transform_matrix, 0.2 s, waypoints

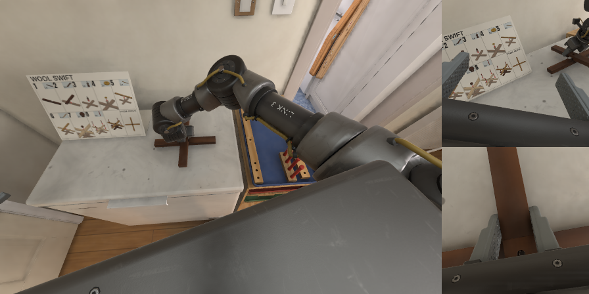R 625 -6 893, 59 -15 -79, -25 -97 0, 36. L 410 480 1144, 77 -63 -8, -61 -68 -41, 110. Base. Head -19 57. Camera 117 -22 1488, 52 -18 -84, -32 -95 0
right matrix: 0.764 -0.252 0.594 0.625 -0.202 -0.968 -0.151 -0.006 0.613 -0.004 -0.790 0.893; gripper: 0.036
left matrix: -0.202 -0.606 0.770 0.410 -0.361 -0.684 -0.633 0.480 0.910 -0.406 -0.081 1.144; gripper: 0.110
base: 0.000 0.000 0.000
head: -0.327 0.994

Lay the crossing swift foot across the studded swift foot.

right matrix: 0.764 -0.252 0.594 0.624 -0.203 -0.968 -0.150 -0.006 0.612 -0.006 -0.790 0.889; gripper: 0.000
left matrix: -0.203 -0.605 0.770 0.411 -0.362 -0.684 -0.633 0.479 0.910 -0.407 -0.080 1.144
head: -0.324 0.993
